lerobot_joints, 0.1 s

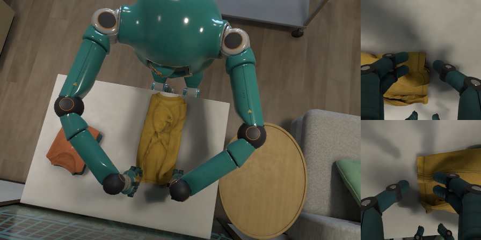R joints 112 39 -87 62 -74 76 45, 613 -59 67, -4 15 -99, -100 0 4, 36, tips 0 -27 145, 12 26 146, -12 26 146. L joints 108 46 -82 72 -79 80 48, 593 104 62, -5 -10 -99, 100 0 -5, 36, tips 0 27 146, 12 -26 147, -12 -26 147. Torso joints 405. Base. Camera 555 126 1179, -20 -4 -98, -17 99 -1
{"right_j1.pos": 112.0, "right_j2.pos": 38.8, "right_j3.pos": -86.7, "right_j4.pos": 62.2, "right_j5.pos": -73.6, "right_j6.pos": 76.3, "right_j7.pos": 45.4, "right_grip.pos": 29, "right_thumb_x.pos": 0.0, "right_thumb_y.pos": -26.9, "right_thumb_z.pos": 145.2, "right_index_x.pos": 11.5, "right_index_y.pos": 26.2, "right_index_z.pos": 146.3, "right_middle_x.pos": -11.5, "right_middle_y.pos": 26.4, "right_middle_z.pos": 146.3, "left_j1.pos": 108.1, "left_j2.pos": 45.9, "left_j3.pos": -82.2, "left_j4.pos": 71.5, "left_j5.pos": -79.0, "left_j6.pos": 79.6, "left_j7.pos": 47.9, "left_grip.pos": 29, "left_thumb_x.pos": 0.0, "left_thumb_y.pos": 27.2, "left_thumb_z.pos": 145.5, "left_index_x.pos": 11.5, "left_index_y.pos": -26.3, "left_index_z.pos": 146.6, "left_middle_x.pos": -11.5, "left_middle_y.pos": -26.0, "left_middle_z.pos": 146.7, "t1.pos": 405.2, "forward.pos": 0.0, "left.pos": 0.0, "turn_left.pos": 0.0}

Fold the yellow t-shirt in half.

{"right_j1.pos": 112.0, "right_j2.pos": 35.2, "right_j3.pos": -86.9, "right_j4.pos": 55.3, "right_j5.pos": -71.9, "right_j6.pos": 80.4, "right_j7.pos": 42.4, "right_grip.pos": 29, "right_thumb_x.pos": 0.0, "right_thumb_y.pos": -27.0, "right_thumb_z.pos": 145.2, "right_index_x.pos": 11.5, "right_index_y.pos": 26.3, "right_index_z.pos": 146.2, "right_middle_x.pos": -11.5, "right_middle_y.pos": 26.5, "right_middle_z.pos": 146.3, "left_j1.pos": 108.4, "left_j2.pos": 39.8, "left_j3.pos": -82.4, "left_j4.pos": 62.9, "left_j5.pos": -77.0, "left_j6.pos": 83.0, "left_j7.pos": 45.5, "left_grip.pos": 29, "left_thumb_x.pos": 0.0, "left_thumb_y.pos": 27.3, "left_thumb_z.pos": 145.5, "left_index_x.pos": 11.5, "left_index_y.pos": -26.4, "left_index_z.pos": 146.5, "left_middle_x.pos": -11.5, "left_middle_y.pos": -26.2, "left_middle_z.pos": 146.7, "t1.pos": 405.3, "forward.pos": 0.0, "left.pos": 0.0, "turn_left.pos": 0.0}
